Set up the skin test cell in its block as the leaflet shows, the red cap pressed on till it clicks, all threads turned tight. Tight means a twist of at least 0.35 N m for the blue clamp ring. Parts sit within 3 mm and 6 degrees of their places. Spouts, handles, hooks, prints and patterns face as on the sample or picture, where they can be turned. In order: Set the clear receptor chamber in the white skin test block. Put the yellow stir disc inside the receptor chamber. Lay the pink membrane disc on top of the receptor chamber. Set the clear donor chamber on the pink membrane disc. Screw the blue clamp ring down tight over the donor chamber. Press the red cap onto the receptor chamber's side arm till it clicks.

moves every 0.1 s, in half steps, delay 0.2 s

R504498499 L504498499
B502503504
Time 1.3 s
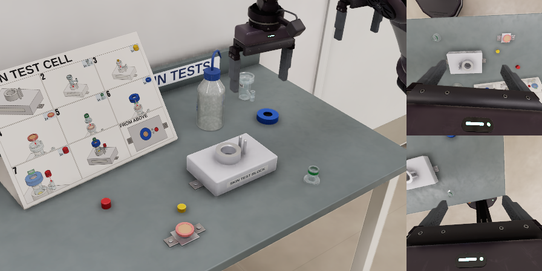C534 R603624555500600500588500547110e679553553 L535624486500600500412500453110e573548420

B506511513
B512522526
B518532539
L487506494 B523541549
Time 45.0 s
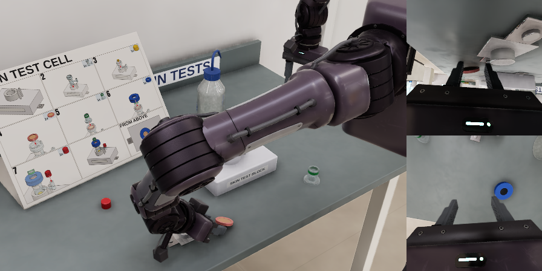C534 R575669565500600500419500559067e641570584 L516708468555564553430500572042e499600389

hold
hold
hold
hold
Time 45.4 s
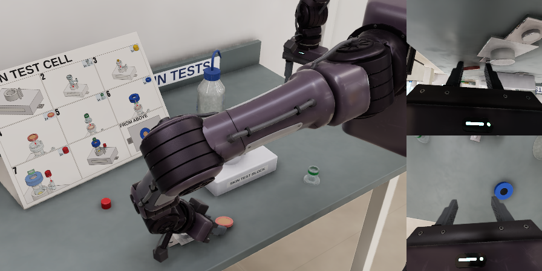C534 R575669565500600500419500559067e641570584 L516708468555564553430500572042e499600389

hold
hold
L505494503490500510507
L507490503480500522500e504490489
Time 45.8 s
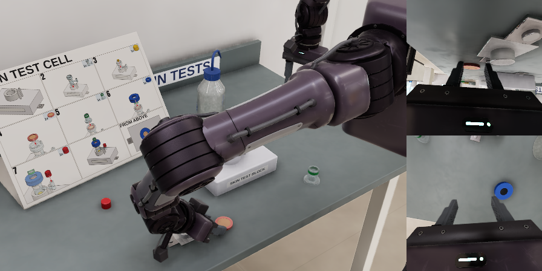C534 R575669565500600500419500559067e641570584 L516708468555564553430500572042e499600389

L511488504473500528500
L513492504468500533500
L511494506466500535500
L511496504466500535500
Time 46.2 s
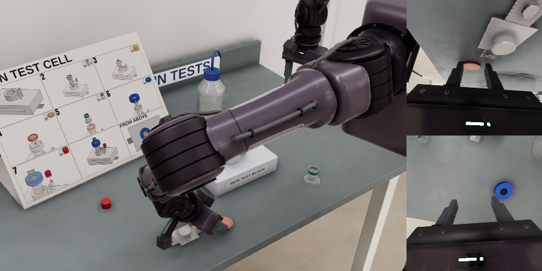C534 R575669565500600500419500559067e640570584 L517707469545578544430500572042e500598387

L511498504466500535500
L511498504466500535500
L513500504466500535500e468506606
L511498504470502532500e475504619
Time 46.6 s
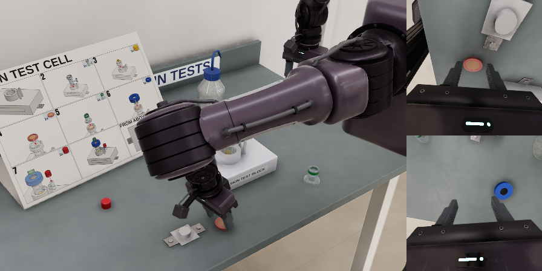C534 R575669565500600500419500559067e640570584 L519706470522595521430500571049e496597394

L507498503482500520500
L502498500493500507500
hold
L501500496
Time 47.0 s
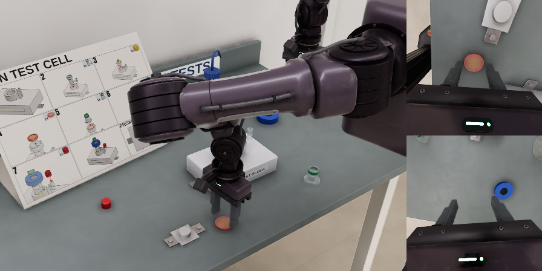C534 R575669565500600500419500559067e641570584 L521706471500600501430500572049e491597414

L502502498
L500510498
L499518496
L501518496
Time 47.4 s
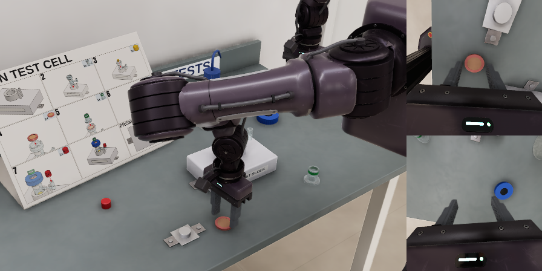C534 R575669565499600500419500559067e641570584 L521706471500600500431500572049e491598415

L502514498
hold
hold
hold
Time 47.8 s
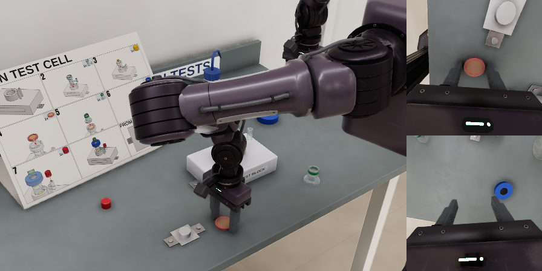C534 R575669565500600500419500559067e641570584 L521710471500600500431500572049e491600415

L502500498500500500497
L502500498500500500496
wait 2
L502500498500500500497
hold
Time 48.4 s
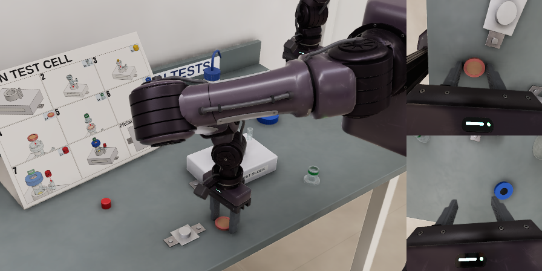C534 R575669565499600500419500559067e641570584 L521710471500600500430500572045e491600415

hold
L502500498500500500497
hold
hold
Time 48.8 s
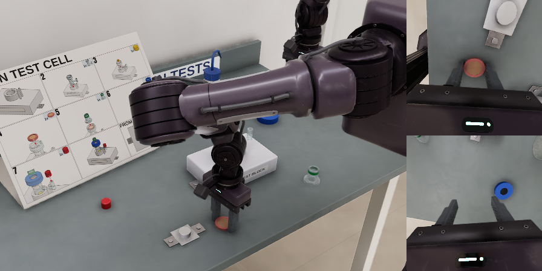C534 R575669565499600500419500559067e641570584 L521710471500600500430500572042e491600415

hold
hold
hold
hold
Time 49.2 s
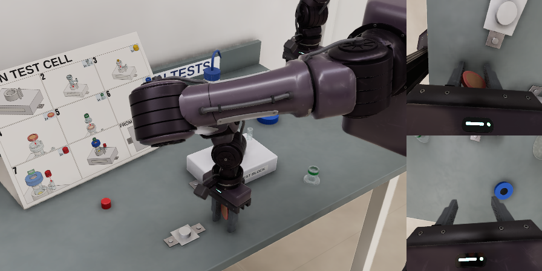C534 R575669565499600500419500559067e641570584 L521710470500600500430500572039e491600415

L502500498500500500503
hold
hold
hold
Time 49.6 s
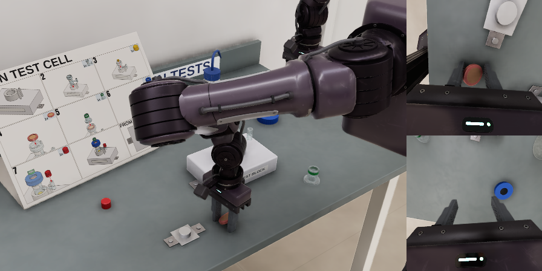C534 R575669565499600500419500559067e641570584 L521710470500600500430500572039e491600415

L500500500500500500497
hold
hold
hold
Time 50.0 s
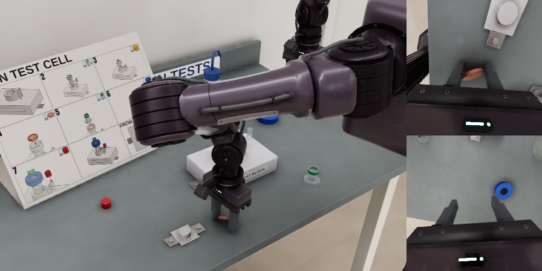C534 R575669565499600500419500559067e641570584 L521710470500600500430500572041e491600415

hold
hold
hold
hold
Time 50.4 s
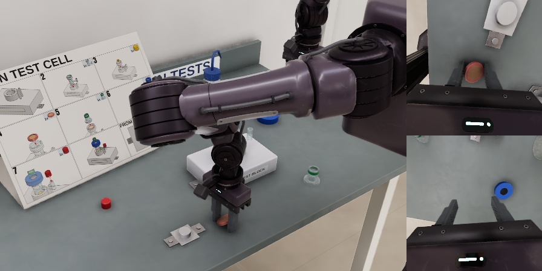C534 R575669565499600500419500559067e641570584 L521710470500600500430500572038e491600415

L502500500500500500503
hold
hold
hold
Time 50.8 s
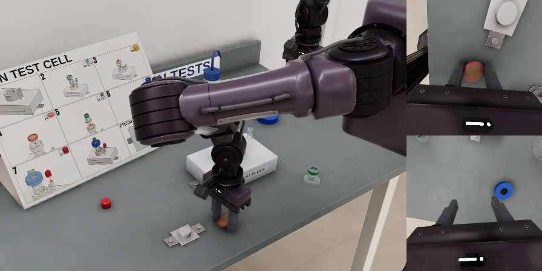C534 R575669565500600500419500559067e641570584 L521710470500600500430500572038e491600415

L500500498500500500497
hold
L502500498500500500496
L502500498
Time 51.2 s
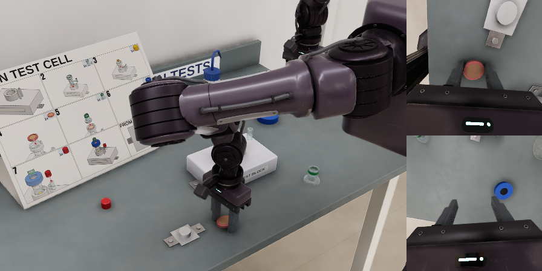C534 R575669565499600500419500559067e641570584 L521710470500600500430500572041e491600415

L502500498500500500503
hold
L502500498500500500490
hold
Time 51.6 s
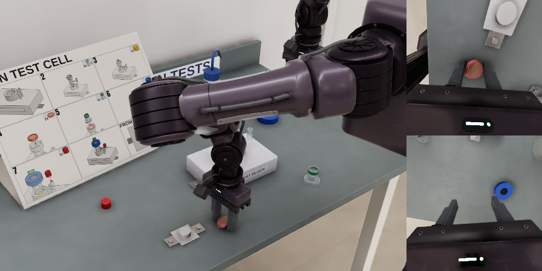C534 R575669565500600500419500559067e641570584 L521710471500600500430500572037e491600415

hold
hold
hold
hold
